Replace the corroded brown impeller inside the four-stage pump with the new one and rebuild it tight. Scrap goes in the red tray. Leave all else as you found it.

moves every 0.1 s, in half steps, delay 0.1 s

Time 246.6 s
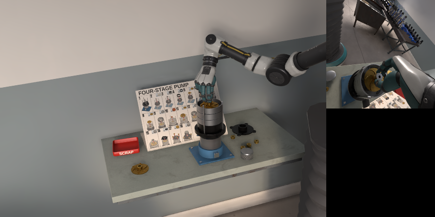C525 R542646586499600500454499411016t517531624i524561625m506562625r490543556l478541551e610610559

Rt500504499i500498499m500498499
R501496496500504500500t500499500i500501500m500501500
R501496496500516500500t500497500i500503500m500503500
R502496498500552500500t500496500i500505500m500505500
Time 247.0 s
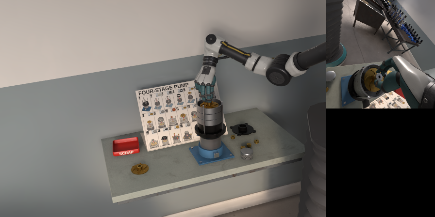C525 R542646586500600500450499413020t517528624i524563625m506563625r490543556l478541551e611611559

R502496498500588500500t499495500i500508500m500506500r500498504l500500503
R504498499500608500500i500505500l500499503
R503496496500614500500t499498500r500498507l501498506
R501496496500614500500t499500500l500499503
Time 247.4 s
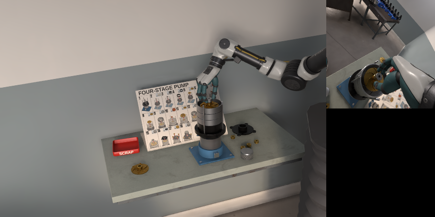C525 R543646586500600500408500461030t516524624i524569625m506569625r490541560l478540554e629620560

R499496494500614500500r500500503
R499498494500614500500r500500502l500500502
R499498496500614500500r500500502
R498498498500616500500
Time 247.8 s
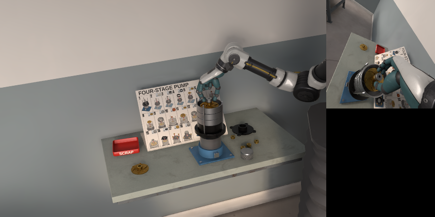C525 R542645586500600499406500535030t515524624i524569625m506569625r490541564l478540557e632630549

R500498498500614500500r500500502l501500502
R500498498500614498500
R500498498501616496500
R499500496499616496500
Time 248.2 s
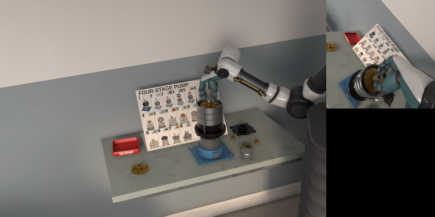C525 R542645586499600499457500590030t515524624i524569625m506569625r490541566l479540559e617635531

R499498496498614498500
R501498496500614498500l500499500
R501496496501608496500
R501496496501572496500
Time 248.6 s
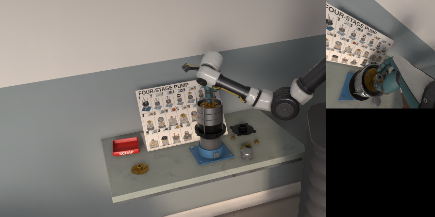C525 R542646586499600500531501595030t515524624i524569625m506569625r490541566l479539559e600627525

hold
hold
R503496496500500500500
hold
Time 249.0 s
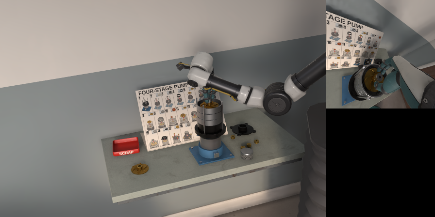C525 R542645586500600500544500590030t515524624i524569625m506569625r490541566l479539559e597625525

hold
Rt500505500i500496500m500496500
R501496496500502500500
Ri500496500
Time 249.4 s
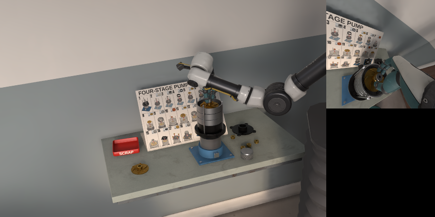C525 R542646586500600500544500590024t515527624i524566625m506567625r490541566l479539559e597624525

R502496498500498500500t500504500i500495500m500496500
R502496498500490500500t500504500m500496500
R502496498500478500500t499501500i500496500
R502498498500446502500t500503499i499499500m501500500
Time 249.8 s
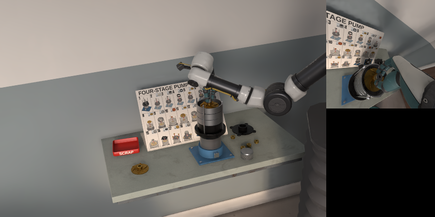C525 R542645586500600500538500592019t516529625i524563625m506563625r490541566l479539559e598625525

R502498498500412502500t500511497i499496499m500497499r500500498l500501498
R503498496500392500500t501518494i499493497m500494497r500500497l501500497
R505496497502388500500t500519494i499492497m499493497
R502496498502388500500i499491497m500492497r500500497l501501497
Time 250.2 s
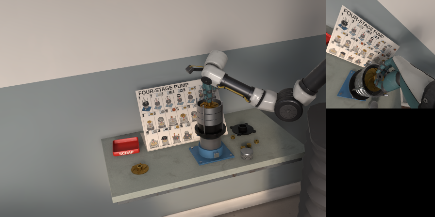C525 R542646586500600499475501597016t517531624i524562625m506563625r491541563l479539557e611633528

R502496500502386500500r499500497l500500498
R502496500500388500500l500500498
R502496500500388502500r500500497l500500498
R502496500500386502500
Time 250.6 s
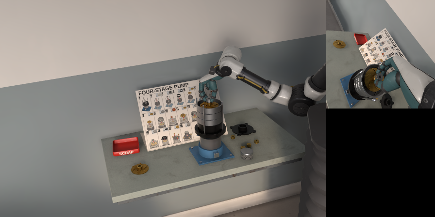C525 R542646586501600500415500553016t517531624i524561625m507563625r490540560l479539554e628632543

R502496500500386502500
R500496498500386500500i498493498r500501497l500501498
R500496500498388500500
R500496500498386500500
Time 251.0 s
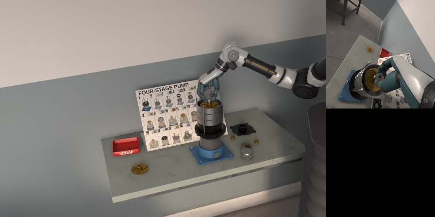C525 R543646586501600501402501480016t516531624i524561625m507563625r490541557l479540552e632622558

R500496500498386502500
R498496500500386502500i499492497r499501499l500501499
R498496500500394502500
R498496498500430500500
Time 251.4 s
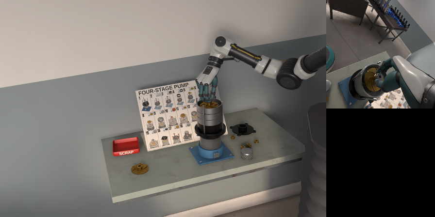C525 R543646586500600500442500419016t516531624i524561625m507563625r490542556l478541551e615613559

R498494498498468500500
hold
hold
hold
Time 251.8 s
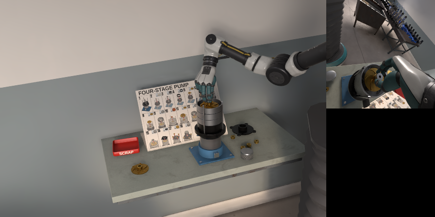C525 R543646586500600499454499411016t516531624i524561625m507563625r490542556l478542551e610610559

R499490496500506500500
R499484496500512500500
hold
hold
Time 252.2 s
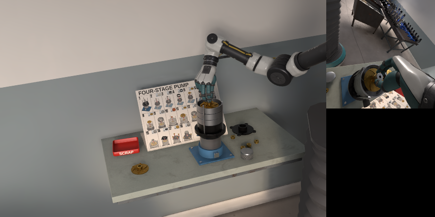C525 R542644586500600500450499414016t516531624i524561625m507563625r490542556l478542551e611611559

Rt499517494i499493498m499491496r500501500
hold
hold
hold
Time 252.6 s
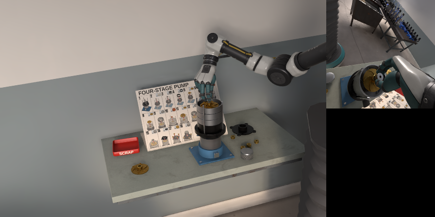C525 R542644586500600499449499414015t514532624i524561625m506564625r490543556l478542551e611611559

hold
R504496499t502517495
hold
R505496497
